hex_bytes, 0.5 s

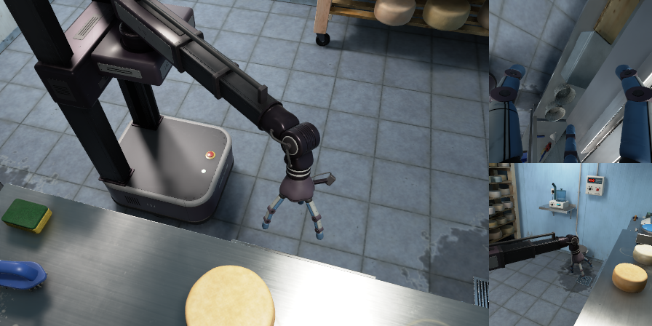R 115 929 477, 1 94 -35, -29 -34 -90, 142, tips 0 -82 147, 71 41 146, -71 41 146. Camera 1040, -2 81 58, 100 2 0

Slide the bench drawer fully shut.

done
